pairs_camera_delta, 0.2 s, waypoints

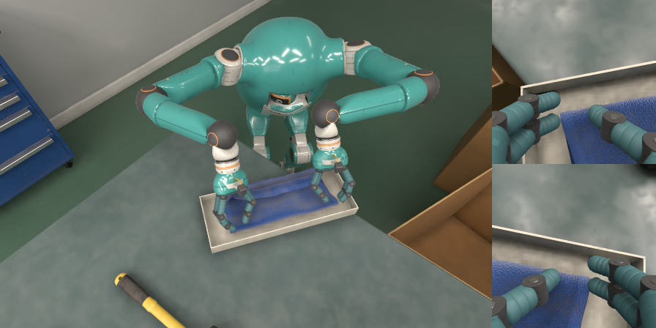R -22 151 783, 15 93 33, -87 28 -40, 26, tips 0 -22 146, 12 21 147, -12 20 147. L 244 90 829, 18 92 35, -98 16 9, 26, tips 0 22 145, 12 -21 146, -12 -21 146. Camera 773, -1 -60 -80

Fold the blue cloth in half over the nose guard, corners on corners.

R: position x=+6 y=+9 z=+17 grip=+1 thumb thumb_x=+0 thumb_y=+0 thumb_z=+0 index index_x=+0 index_y=+0 index_z=+0 middle middle_x=+0 middle_y=+1 middle_z=+0 | L: position x=-7 y=+12 z=+15 grip=+1 thumb thumb_x=+0 thumb_y=+0 thumb_z=+0 index index_x=+0 index_y=+1 index_z=+0 middle middle_x=+0 middle_y=-1 middle_z=+0
